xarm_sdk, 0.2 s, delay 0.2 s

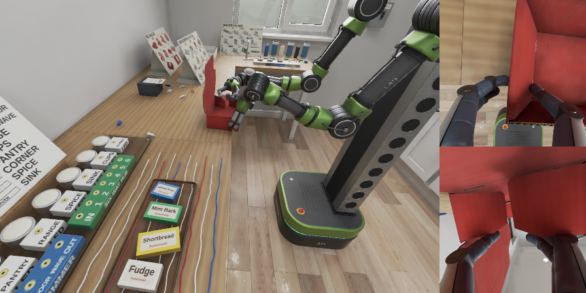R 663 -88 75, 21 96 -19, -97 22 5, 42, tips 0 -30 145, 12 29 147, -12 29 147. L 624 110 38, 36 -4 -93, -5 -100 2, 41, tips 0 35 145, 12 -16 145, -12 -29 146. Base. Camera 636 887 506, 4 -79 -62, -100 -8 4
right.set_servo_cartesian([663.1, -88.4, 75.2, 165.0, 78.4, -117.5])
right.set_gripper_position(284)
right.move_thumb(0.0, -30.3, 145.0)
right.move_index(11.5, 28.7, 146.5)
right.move_middle(-11.5, 29.3, 146.6)
left.set_servo_cartesian([623.9, 110.1, 37.7, 178.8, -21.0, -2.5])
left.set_gripper_position(275)
left.move_thumb(0.0, 35.3, 144.8)
left.move_index(11.5, -15.7, 145.4)
left.move_middle(-11.5, -29.4, 146.2)
base.move(0.0, 0.0, 0.0)

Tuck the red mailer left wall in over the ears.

right.set_servo_cartesian([662.0, -87.9, 69.2, 164.7, 78.6, -117.8])
right.set_gripper_position(292)
right.move_thumb(0.0, -31.1, 145.2)
right.move_index(11.5, 28.9, 146.4)
right.move_middle(-11.5, 29.4, 146.6)
left.set_servo_cartesian([624.5, 111.5, 36.6, 181.4, -20.4, -3.4])
left.set_gripper_position(138)
left.move_thumb(0.0, 29.6, 144.9)
left.move_index(11.5, -11.6, 145.4)
left.move_middle(-11.5, -25.7, 146.1)
base.move(0.0, -0.1, 0.0)
